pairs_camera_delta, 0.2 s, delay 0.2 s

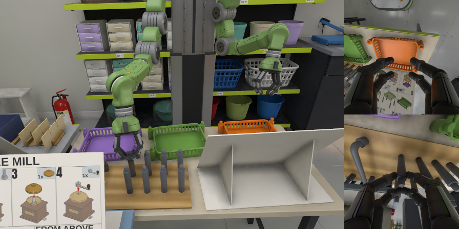R -148 150 777, 9 98 18, 98 -12 17, 15, tips 18 -15 146, 18 15 146, -18 5 142, -18 -5 142. L 422 -105 1005, -14 97 21, 98 12 13, 34, tips 18 25 147, 18 -25 147, -18 -25 147, -18 25 147. Base. Camera 613, -3 -87 -50

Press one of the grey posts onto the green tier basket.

R: position x=+4 y=-21 z=-8 rotation rx=+0.0 ry=-0.4 rz=-0.2 grip=-15 thumb thumb_x=+0 thumb_y=+30 thumb_z=-17 index index_x=+0 index_y=-42 index_z=-28 middle middle_x=+0 middle_y=-30 middle_z=-21 ring ring_x=+0 ring_y=+30 ring_z=-21 | L: position x=+0 y=+0 z=+0 grip=+1 thumb thumb_x=+0 thumb_y=+1 thumb_z=+0 index index_x=+0 index_y=+0 index_z=+0 middle middle_x=+0 middle_y=+0 middle_z=+0 ring ring_x=+0 ring_y=+0 ring_z=+0 | base forward=+0 left=+0 turn_left=+0.0
